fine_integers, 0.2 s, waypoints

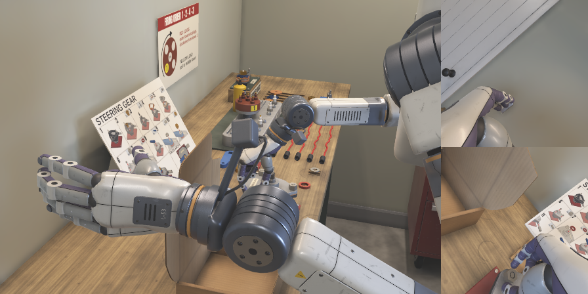R 504 -181 108, 0 -1 -100, 80 60 -1, 13, tips 16 27 124, 15 67 125, 6 44 70, -10 40 62, -22 39 56. L 400 466 458, 91 -40 3, -40 -91 -9, 96, tips 15 12 123, 21 -106 124, 4 -106 125, -13 -107 122, -28 -104 102. Base. Camera -19 886 725, 46 -79 -39, -86 -51 2
50359,-18116,10841,13955,28129,-187,1338,1551,2711,12394,1522,6731,12537,601,4367,7050,-987,4014,6227,-2174,3933,5570,39972,46602,45803,19762,-5102,20725,9600,1503,1195,12310,2111,-10564,12424,395,-10617,12530,-1256,-10692,12154,-2815,-10437,10222,0,0,0

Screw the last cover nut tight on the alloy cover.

50348,-18062,10825,7401,30548,-50,1369,1560,2685,12397,1518,6621,12526,604,4321,7334,-986,4070,6462,-2146,3929,5681,39961,46665,45794,19760,-5093,20726,9600,1502,1195,12309,2112,-10563,12425,395,-10617,12531,-1257,-10692,12153,-2815,-10437,10222,-27,6,1
